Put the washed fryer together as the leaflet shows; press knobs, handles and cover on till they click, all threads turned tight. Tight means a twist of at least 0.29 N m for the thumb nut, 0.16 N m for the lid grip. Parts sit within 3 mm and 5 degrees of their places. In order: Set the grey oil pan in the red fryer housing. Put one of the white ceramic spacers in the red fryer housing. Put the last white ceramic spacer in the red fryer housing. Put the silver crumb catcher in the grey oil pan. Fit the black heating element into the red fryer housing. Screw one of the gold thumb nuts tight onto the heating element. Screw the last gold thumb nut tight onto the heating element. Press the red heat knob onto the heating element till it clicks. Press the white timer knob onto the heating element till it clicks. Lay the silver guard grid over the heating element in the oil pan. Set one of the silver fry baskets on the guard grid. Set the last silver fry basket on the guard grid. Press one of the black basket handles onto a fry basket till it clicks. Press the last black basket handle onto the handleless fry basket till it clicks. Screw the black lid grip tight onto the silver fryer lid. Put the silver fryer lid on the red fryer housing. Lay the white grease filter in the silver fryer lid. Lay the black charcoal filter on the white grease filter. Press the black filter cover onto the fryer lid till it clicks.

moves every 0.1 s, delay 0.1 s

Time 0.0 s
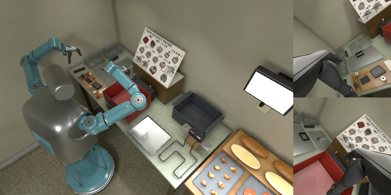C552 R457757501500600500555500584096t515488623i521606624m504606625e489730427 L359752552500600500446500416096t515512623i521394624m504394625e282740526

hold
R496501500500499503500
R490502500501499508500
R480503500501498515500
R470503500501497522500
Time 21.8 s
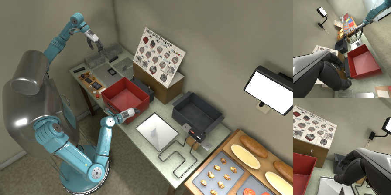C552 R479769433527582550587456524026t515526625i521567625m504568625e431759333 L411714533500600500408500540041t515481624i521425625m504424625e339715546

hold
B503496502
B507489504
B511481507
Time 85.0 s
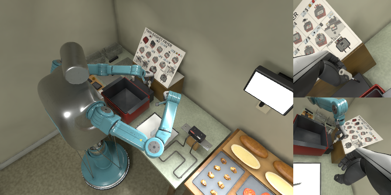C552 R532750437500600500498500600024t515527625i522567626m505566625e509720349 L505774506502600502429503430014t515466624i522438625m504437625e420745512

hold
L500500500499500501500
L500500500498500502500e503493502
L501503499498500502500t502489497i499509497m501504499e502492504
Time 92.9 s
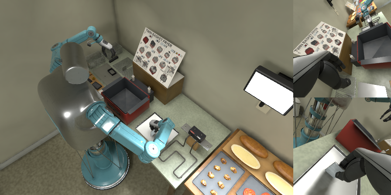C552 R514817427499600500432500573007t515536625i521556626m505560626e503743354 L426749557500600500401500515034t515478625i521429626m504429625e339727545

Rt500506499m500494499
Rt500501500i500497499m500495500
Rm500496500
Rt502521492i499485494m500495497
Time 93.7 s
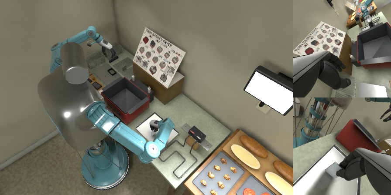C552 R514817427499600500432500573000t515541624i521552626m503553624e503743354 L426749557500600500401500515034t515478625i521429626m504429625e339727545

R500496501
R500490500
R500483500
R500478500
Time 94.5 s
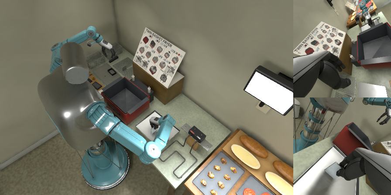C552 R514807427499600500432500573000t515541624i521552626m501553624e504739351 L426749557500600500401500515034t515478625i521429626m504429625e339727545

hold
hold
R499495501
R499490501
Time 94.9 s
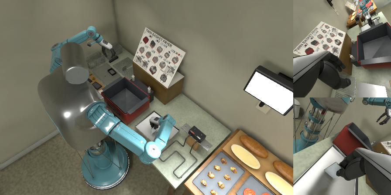C552 R514807427499600500432500573000t515541624i522552626m503553624e504739351 L426749557500600500401500515034t515478625i521429626m504429625e339727545

R498482502
R496475504
R494465506501499499500
R494457507
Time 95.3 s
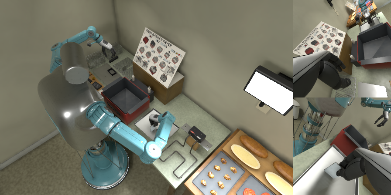C552 R513799429499600500432500573000t515541624i522552626m503553624e505736350 L426749557500600500401500515034t515478625i521429626m504429625e339727545

R496449503
R498446501
R492447507
R483453516501501500500
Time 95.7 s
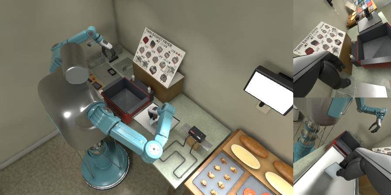C552 R511777430500600500431500572000t515541624i522552626m503553624e507729348 L426749557500600500401500515034t515478625i521429626m504429625e339727545

R473469527e509501518
R465484535501500500500
R460493539501499501500
R459497539502499500500
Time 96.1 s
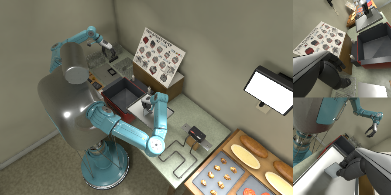C552 R499766442500600501431499573000t515541624i522552626m503554624e510729355 L426749557500600500401500515034t515478625i521429626m504429625e339726545

R459499539
R459499539502500500500
R459499540502499500500
R459499539502499500500
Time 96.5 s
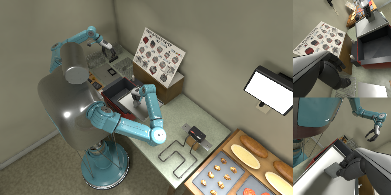C552 R481766459500600503431498572000t515541624i522552626m503554624e513738373 L426749557500600500401500515034t515478625i521429626m504429625e339726545

R459501539502500500500
R460503538502500500500
R463506536502499500500
R467508532502499500500
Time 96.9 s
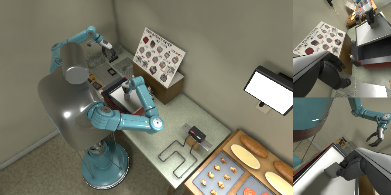C552 R464767476500600504430497571000t515541624i522552626m503554624e511743395 L426749557500600500401500515034t515478625i521429626m504429625e339726545

R473510526502500500500
R480509519
R487507512
R492504507
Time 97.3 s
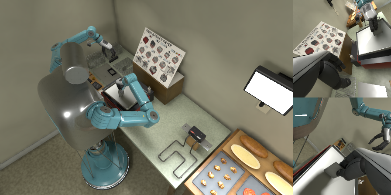C552 R454771486500600506430496571000t515541624i522552626m503554624e505747408 L426749557500600500401500515034t515478625i521429626m504429625e339726545

R497502504
R499500501501500500500
Rt507547467i496464477m502483489
hold
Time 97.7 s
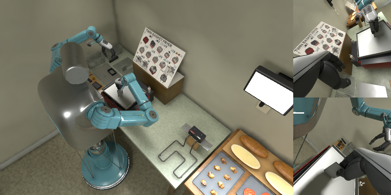C552 R452772488500600506430496571000t515541624i522552626m503553624e504748410 L426749557500600500401500515034t515478625i521429626m504429625e339726545

hold
hold
R501499500500501500500
R501499500500502501500
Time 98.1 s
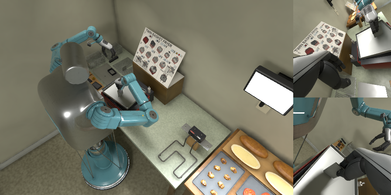C552 R452772488500600507430495571000t514541624i521552626m505554625e504748410 L426749557500600500401500515034t515478625i521429626m504429625e339726545

R501499500500503502500
hold
hold
R500499500501501500500
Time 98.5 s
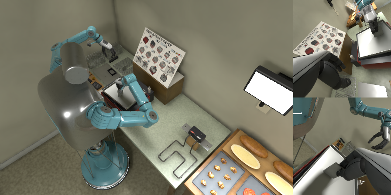C552 R453772488498600506432494573000t514541624i521552626m505554625e504749409 L426749557500600500401500515034t515478625i521429626m504429625e339726545

R500499500501503500500
R500499499501505500500
R500499499501506500500
R500499500
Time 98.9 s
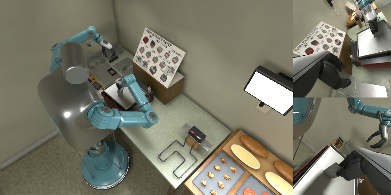C552 R453772487498600507436493577000t514541624i521551626m505554625e504749409 L426749557500600500401500515034t515478625i521429626m504429625e339726545

hold
hold
hold
R500501500501499501500
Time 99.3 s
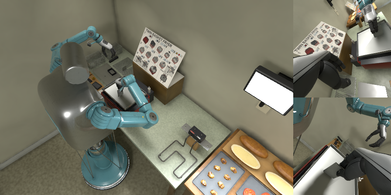C552 R453772488498600508438493578000t514541624i521551626m505554625e504750408 L426749557500600500401500515034t515478625i521429626m504429625e339726545

R500511500
R500523500
R500532500t509548467m500483490
R499536500
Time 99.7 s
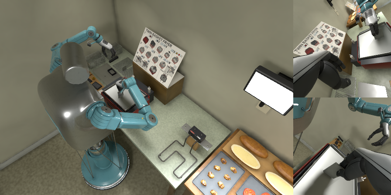C552 R453779488497600508437492577000t514541624i521551626m505554625e503752406 L426749557500600500401500515034t515478625i521429626m504429625e339726545

R500537500
R500537499
R500538499
R500537500
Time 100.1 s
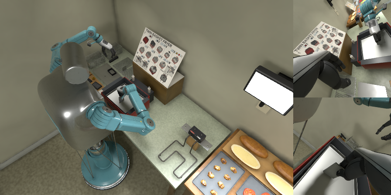C552 R453796488497600508437492577000t514541624i521551626m506554625e499758402 L426749557500600500401500515034t515478625i521429626m504429625e339726545

R500530500
R500523500
R500516500
R499510500
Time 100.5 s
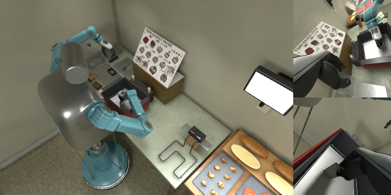C552 R453808488497600508437492577000t514541624i521551626m506554625e496762400 L426749557500600500401500515034t515478625i521429626m504429625e339726545

R499504500
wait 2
R501499500
R501498499500501500500
R500498499500502500500
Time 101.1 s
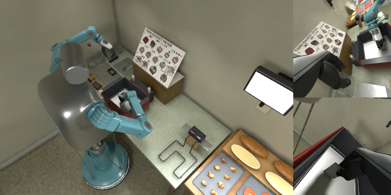C552 R453810488497600508437492577000t514541624i521551626m506554625e495763399 L426749557500600500401500515034t515478625i521429626m504429625e339726545

hold
R500499500500501500500
R500500500
hold
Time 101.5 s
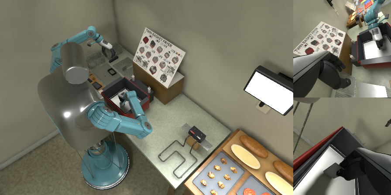C552 R453810487497600508439492579000t514541624i521551626m506554625e495763399 L426749557500600500401500515034t515478625i521429626m504429625e339726545

R500500500t510548466i497465477m499483489
hold
hold
R500500500t505527487i498481491m500491495
Rt501500500i501500500m501500500
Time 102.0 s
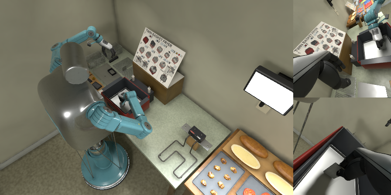C552 R453810487497600508439492579000t514541624i521551626m505554625e495764399 L426749557500600500401500515034t515478625i521429626m504429625e339726545

Rt500499500i500501500m501501500
Rt500499500i499502500m500501500
Rt500499500m500502500
Rt500498500i500502500m500503500
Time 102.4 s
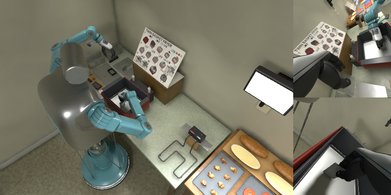C552 R453810487497600508439492579003t515538625i521554626m506556625e495764399 L426749557500600500401500515034t515478625i521429626m504429625e339726545

Rt500492499i500509499m500509500
Ri500509499m499508500
Rt501495499i500507499m498504500
Rt501499500i500502500m498499500
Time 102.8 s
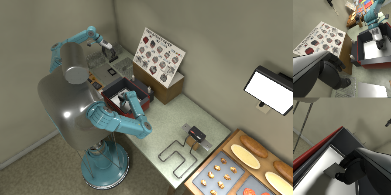C552 R453810487497600508439492579017t515531624i521562625m506564625e495764399 L426749557500600500401500515034t515478625i521429626m504429625e339726545

R500499500
R500496500
R500488500
R500477500
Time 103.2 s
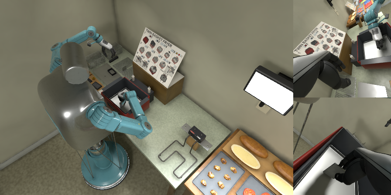C552 R453809487497600508439492579016t515531624i521562625m504562625e495763399 L426749557500600500401500515034t515478625i521429626m504429625e339726545

R500467500
R500460500
R500456500e513482511
R500455500499500500500
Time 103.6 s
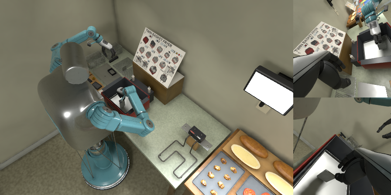C552 R453794487497600509439492579016t515531624i521562625m504562625e498760400 L426749557500600500401500515034t515478625i521429626m504429625e339726545

R500465500
R500483500
hold
hold
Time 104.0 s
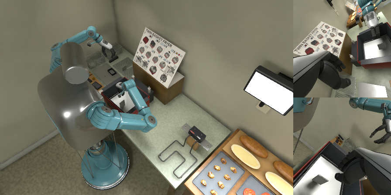C552 R452782487498600508439492579016t515531624i521562625m504562625e502754404 L426749557500600500401500515034t515478625i521429626m504429625e339726545

R507498496500502500500t500496500i500504500m500504500
R516494490500505500500t500491500i500509500m500510500
R529489482499509500500t500486500i500514500m500515500
R538485477499513500500t500483500i500517500m500517500
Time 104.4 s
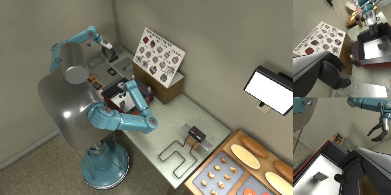C552 R457781484498600508443492582027t515526624i521568625m504568625e503753401 L426749557500600500401500515034t515478625i521429626m504429625e339726545

R544484474499515499500t500484500i500516500m500515500
R545486472498515499500
R546489472498515500500
R547493472499515500500
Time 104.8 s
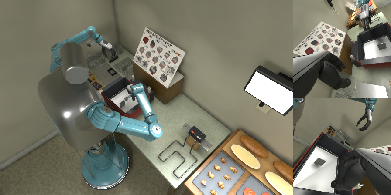C552 R476774473500600506462494592062t515509624i521585625m504585625e509748386 L426749557500600500401500515034t515478625i521429626m504429625e339726545

R547496471499515500500
R547497471498515500500
R547497472498515500500
R547497472498516500500
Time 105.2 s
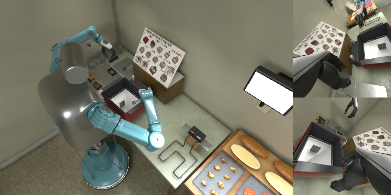C552 R496772461501600504483496598063t515508624i521586625m504586625e510740367 L426749557500600500401500515034t515478625i521429626m504429625e339726545

R547498471498516500500
R547498471498515500500
R547498472499515500500
R547497472499516500500
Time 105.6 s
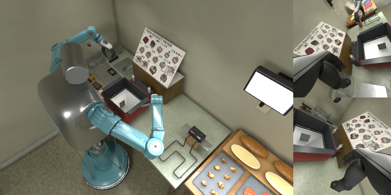C552 R515771448501600502506498600063t515508624i521586625m504586625e509731353 L426749557500600500401500515034t515478625i521429626m504429625e339726545

R548497471498516500500
R548497471498515500500
R547498471499515500500
R547498472499516500500
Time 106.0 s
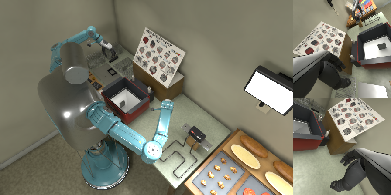C552 R536770436501600500528500596064t515508624i521586625m504586625e506724345 L426749557500600500401500515034t515478625i521429626m504429625e339726545

R547497472498516501500
R547497471498515501500
R547500471499515500500
R548502471499516500500
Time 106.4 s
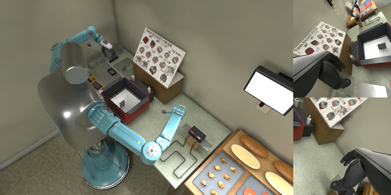C552 R556769423499600498549503587064t515508624i521586625m504586625e505721343 L426749557500600500401500515034t515478625i521429626m504429625e339726545

R547506472499516500500
R546510472499515500500
R546513473499515501500
R542512475499514501500e509507518
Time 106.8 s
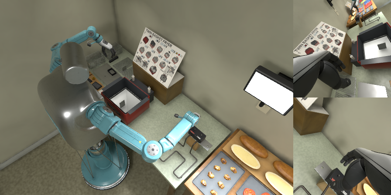C552 R575772411497600497568504573064t515508624i521586625m504586625e507724346 L426749557500600500401500515034t515478625i521429626m504429625e339726545

R526508485499508500500
R510502494499503499500
hold
hold
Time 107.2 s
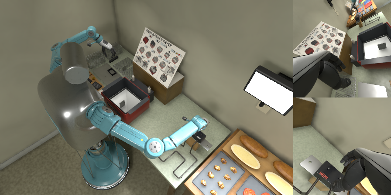C552 R585774405496600497575505566064t515508624i521586625m504586625e509726351 L426749557500600500401500515034t515478625i521429626m504429625e339726545

R499505501
R499511500
R499519500
R499525500
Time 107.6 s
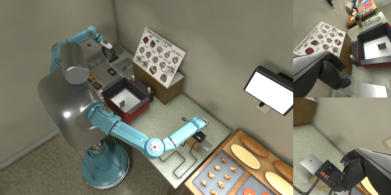C552 R584777405496600497575505566064t515508624i521586625m504586625e509726351 L426749557500600500401500515034t515478625i521429626m504429625e339726545

R500529501
R500529500
R500525500499500499500
R500519500
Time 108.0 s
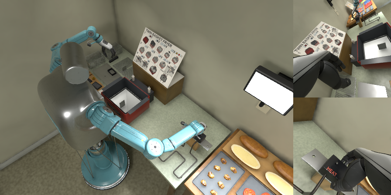C552 R584789405496600497575505566064t515508624i521586625m504586625e509730353 L426749557500600500401500515034t515478625i521429626m504429625e339726545

R500511501500500500500
hold
hold
hold
hold
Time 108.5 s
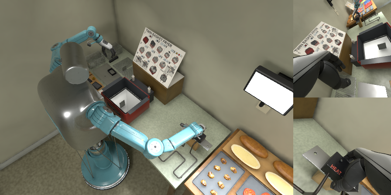C552 R584793405496600496575505566064t515508624i521586625m504586625e508733354 L426749557500600500401500515034t515478625i521429626m504429625e339726545

Rt500505500i500497500m500497500
Rt500507500i500495500m500495500
Ri500495500
Rt500505500i500495500m500495500
Rt500499500i500495500m500495500
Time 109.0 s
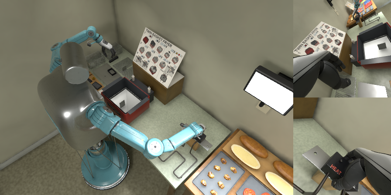C552 R584793405496600496575505566054t515512624i521581625m504581625e508733354 L426749557500600500401500515034t515478625i521429626m504429625e339726545

R500500500t500499500i500495500m500495500
Rt500509500i500495500m500498500
Rt502531494i500483497m500492498
Rt505550483i499471492m501486496
Rt506553478i499466489m501482495
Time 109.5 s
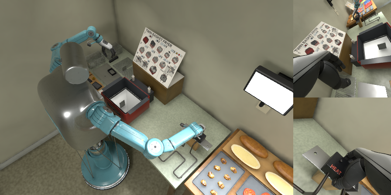C552 R584793405496600496575505566049t515515624i521578625m504578625e508733354 L426749557500600500401500515034t515478625i521429626m504429625e339726545

Rt506554477i499464488m501479494
R500498500
R500496500
R500491500i498463487
R500483500
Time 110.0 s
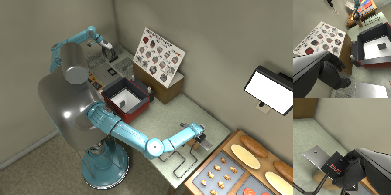C552 R584793405496600496575505566047t516516625i522578625m505578625e508732354 L426749557500600500401500515034t515478625i521429626m504429625e339726545

R500475500
R500470501
R500469501
R500471500
